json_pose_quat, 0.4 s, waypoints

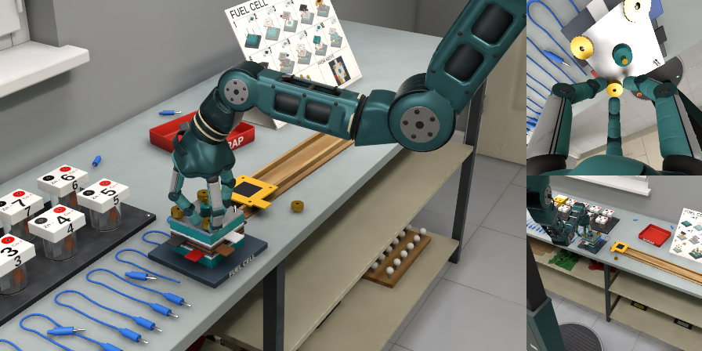R 522 155 105, -3 -2 -100, -88 -48 4, 28, tips 0 -21 153, 20 11 152, -19 11 153. Base. Camera -171 933 744, 53 -70 -48, -80 -60 0
{"arm": {"position": [0.522, 0.155, 0.105], "rotation": [0.018, 0.859, -0.512, -0.008], "gripper": 0.028, "thumb": [0.000, -0.021, 0.153], "index": [0.020, 0.011, 0.152], "middle": [-0.019, 0.011, 0.153]}, "base": [0.000, 0.000, 0.000]}

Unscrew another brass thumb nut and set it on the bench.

{"arm": {"position": [0.522, 0.155, 0.101], "rotation": [0.019, 0.918, -0.395, -0.006], "gripper": 0.004, "thumb": [0.000, -0.002, 0.143], "index": [-0.003, -0.002, 0.139], "middle": [0.004, -0.002, 0.139]}}
